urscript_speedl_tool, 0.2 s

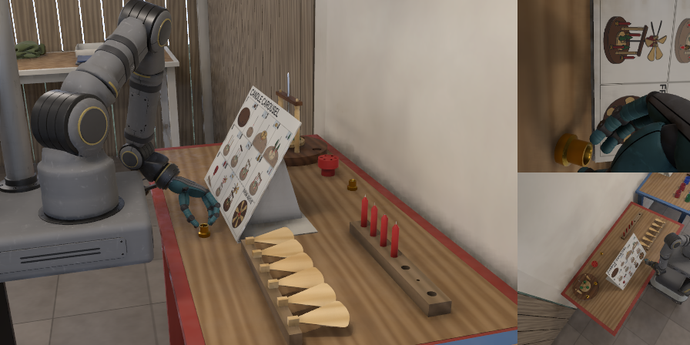R -138 558 1240, 31 76 -57, 88 0 48, 24, tips 13 22 104, 20 58 105, 5 59 105. Base. Camera 594, -1 34 94, 100 2 0

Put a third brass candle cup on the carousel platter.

speedl(in_tool([0.027, 0.003, 0.027, 0.00, 0.00, 0.00]), a=5)
rq_move(201)
set_thumb([0.000, 0.000, 0.000])
set_index([0.000, -0.007, 0.000])
set_middle([0.000, -0.005, 0.000])
set_base([0.000, 0.000, 0.00])
